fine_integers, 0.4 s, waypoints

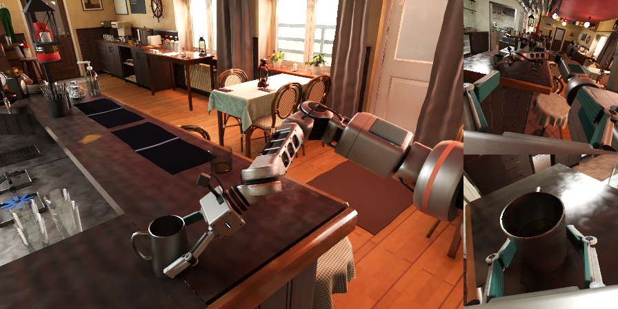R 701 -585 37, 79 -32 -53, -37 -93 1, 98. L 334 75 298, 3 -100 -7, -100 -3 1, 144. Camera 925 -64 539, -56 -70 -44, -77 64 -4
70147,-58468,3681,25476,-4879,14096,9826,33432,7533,29838,12921,-12409,11923,14400

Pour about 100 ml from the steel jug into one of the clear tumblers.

70133,-58514,3679,25474,-4874,14097,7204,33429,7532,29839,12920,-12410,11923,14400
